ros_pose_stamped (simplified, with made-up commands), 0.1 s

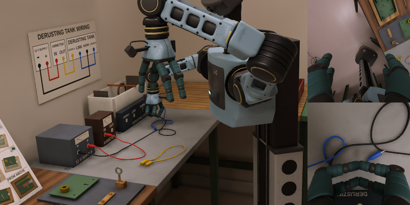R 271 -544 38, 0 0 -100, 55 84 0, 0, tips 19 -4 107, 19 5 108, -19 4 107, -19 -4 108. L 362 359 408, 0 0 -100, 43 -90 0, 112, tips 19 66 131, 19 -66 131, -19 -66 131, -19 66 131. Base. Camera 506 1359 664, -12 -96 -27, -99 14 -7
right_pose: {position: {x: 0.2707, y: -0.5439, z: 0.0381}, orientation: {x: -0.284, y: -0.959, z: 0.000, w: 0.000}}
right_gripper: {position: 0.0000}
right_thumb: {thumb_x: 0.0186, thumb_y: -0.0038, thumb_z: 0.1069}
right_index: {index_x: 0.0186, index_y: 0.0046, index_z: 0.1076}
right_middle: {middle_x: -0.0186, middle_y: 0.0042, middle_z: 0.1068}
right_ring: {ring_x: -0.0186, ring_y: -0.0044, ring_z: 0.1075}
left_pose: {position: {x: 0.3622, y: 0.3590, z: 0.4080}, orientation: {x: -0.976, y: -0.219, z: 0.001, w: 0.002}}
left_gripper: {position: 0.1117}
left_thumb: {thumb_x: 0.0186, thumb_y: 0.0661, thumb_z: 0.1310}
left_index: {index_x: 0.0186, index_y: -0.0661, index_z: 0.1310}
left_middle: {middle_x: -0.0186, middle_y: -0.0661, middle_z: 0.1310}
left_ring: {ring_x: -0.0186, ring_y: 0.0661, ring_z: 0.1310}
base: {forward: 0.0000, left: 0.0000, turn_left: 0.000}

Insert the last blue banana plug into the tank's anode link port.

right_pose: {position: {x: 0.2706, y: -0.5440, z: 0.0379}, orientation: {x: -0.284, y: -0.959, z: 0.000, w: 0.000}}
right_thumb: {thumb_x: 0.0186, thumb_y: 0.0051, thumb_z: 0.0979}
right_index: {index_x: 0.0186, index_y: -0.0103, index_z: 0.0916}
right_middle: {middle_x: -0.0186, middle_y: -0.0098, middle_z: 0.0919}
right_ring: {ring_x: -0.0186, ring_y: 0.0096, ring_z: 0.0915}
left_pose: {position: {x: 0.3621, y: 0.3590, z: 0.4081}, orientation: {x: -0.976, y: -0.219, z: 0.001, w: 0.002}}
base: {forward: 0.0000, left: -0.0001, turn_left: 0.000}
